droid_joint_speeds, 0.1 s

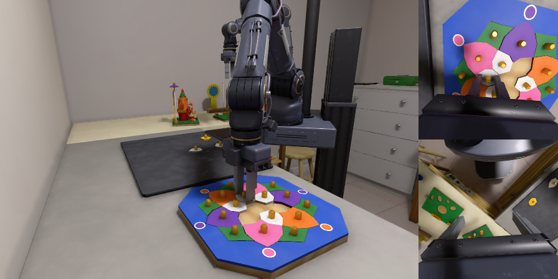R joints -30 10 4 107 -18 75 40, 342 -90 281, 0 0 -100, 0 100 0, 110. L joints 65 32 -24 84 14 46 -40, 133 679 34, -1 0 -100, -77 63 0, 28. Torso joints 510. Base. Camera 56 1183 304, 29 -92 -27, -95 -30 -2

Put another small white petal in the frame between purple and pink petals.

[0.00, 0.00, 0.00, 0.00, 0.00, 0.00, 0.00, 0.00, -0.05, -0.15, -0.04, 0.02, -0.06, 0.13, 0.03, 0.74, 0.000, 0.000, 0.000, 0.00]
